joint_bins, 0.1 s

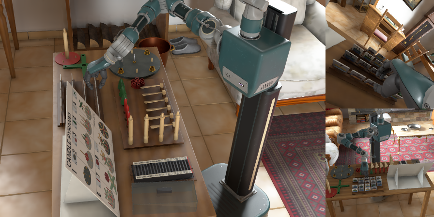R joints 46 94 -62 119 44 -56 72, 459 -435 83, 6 -3 -100, 88 -48 7, 20, tips 15 29 124, 24 65 125, 6 64 125, -10 40 66, -21 39 60. Torso joints 609. Base. Camera 1134 878 1155, -48 -61 -63, -81 59 5

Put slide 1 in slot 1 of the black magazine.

126 127 126 127 125 130 131 36 128 132 128 128 124 128 128 124 128 128 128 128 128 128 128 128 128 128 128
